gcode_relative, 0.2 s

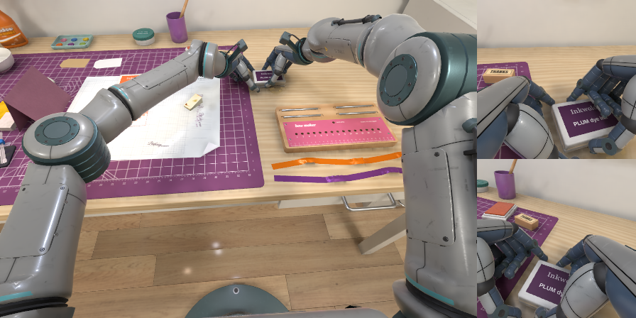R 743 -127 771, 0 50 -87, 100 1 1, 37, tips 15 9 122, 15 87 122, 6 36 87, -9 31 78, -18 32 70. L 743 -89 763, 2 -68 -74, -100 -3 0, 52, tips 16 1 122, 15 -95 121, 6 -36 87, -9 -32 78, -19 -32 70. Camera 122 -4 1192, 59 -3 -81, -6 -100 0

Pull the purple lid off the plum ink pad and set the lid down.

T1 G91 G1 X0.0 Y0.0 Z0.0 A0.0 B0.0 C0.0 S22.3
T1 M100 (thumb) 1.1 18.1 -3.8
T1 M100 (index) 2.3 -19.6 -2.8
T1 M100 (middle) 0.0 -1.2 -3.5
T1 M100 (ring) 0.1 -1.0 -3.5
T1 M100 (little) 0.4 -0.8 -3.9
T2 G91 G1 X0.0 Y0.0 Z0.0 A0.0 B0.0 C0.0 S53.2
